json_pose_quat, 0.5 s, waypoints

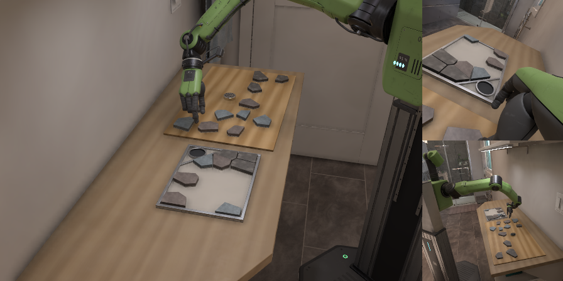R 419 -461 69, -8 18 -98, 76 65 6, 32, tips 15 14 124, 15 79 125, 6 44 74, -10 41 66. Base. Camera 1077 561 732, -48 -70 -53, -83 56 1
{"arm": {"position": [0.419, -0.461, 0.069], "rotation": [0.074, -0.412, -0.905, -0.068], "gripper": 0.032, "thumb": [0.015, 0.014, 0.124], "index": [0.015, 0.079, 0.125], "middle": [0.006, 0.044, 0.074], "ring": [-0.010, 0.041, 0.066]}, "base": [0.000, 0.000, 0.000]}

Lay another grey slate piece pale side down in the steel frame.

{"arm": {"position": [0.355, -0.591, 0.099], "rotation": [0.093, -0.426, -0.899, -0.045], "thumb": [0.015, 0.015, 0.124], "index": [0.015, 0.080, 0.125], "ring": [-0.010, 0.041, 0.065]}}
